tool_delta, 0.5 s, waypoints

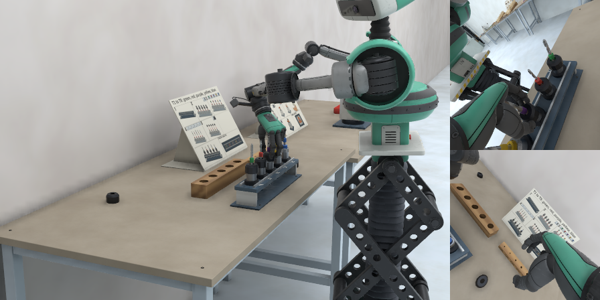R 226 412 2464, 0 100 -1, -99 0 11, 58, tips 15 10 124, 24 83 125, 6 83 125, -10 40 66, -22 40 59. L 149 540 2129, 0 100 0, -54 0 84, 38, tips 15 -19 124, 24 -71 126, 6 -72 126, -10 -43 56, -22 -42 51. Base. Camera 1473, 0 24 97, 100 0 0

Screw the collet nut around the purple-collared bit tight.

R500500500500500500501t500500500i500500500m500500500r500501500l500500500 L500499501500501412511t500504500i500493500m500494500r500501503l500501503 B500500500
